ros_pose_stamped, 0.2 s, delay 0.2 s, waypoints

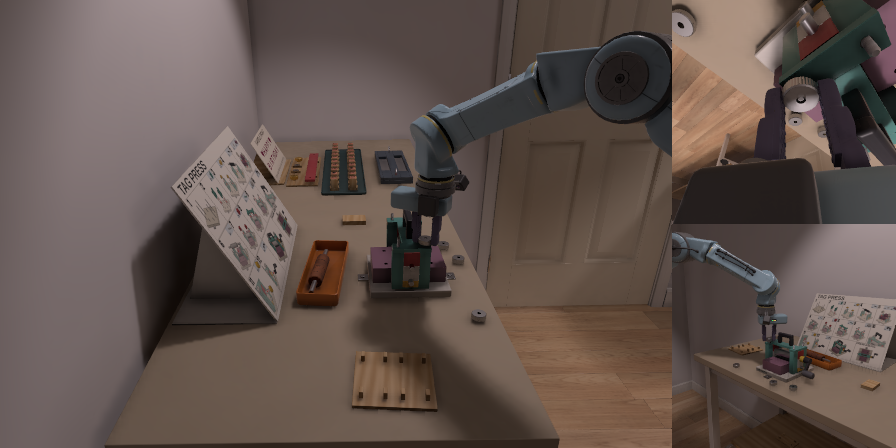R 719 -8 123, -1 2 -100, 90 44 0, 24. Base. Camera 127 605 529, 76 -51 -41, -57 -82 -3
pose: {position: {x: 0.7189, y: -0.0077, z: 0.1229}, orientation: {x: -0.529, y: -0.848, z: -0.004, w: 0.008}}
gripper: {position: 0.0242}
base: {forward: 0.0000, left: 0.0000, turn_left: 0.000}

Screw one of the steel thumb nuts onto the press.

pose: {position: {x: 0.7198, y: 0.0030, z: 0.1218}, orientation: {x: -0.844, y: -0.536, z: 0.003, w: 0.006}}
gripper: {position: 0.0000}
base: {forward: -0.0002, left: -0.0002, turn_left: 0.000}
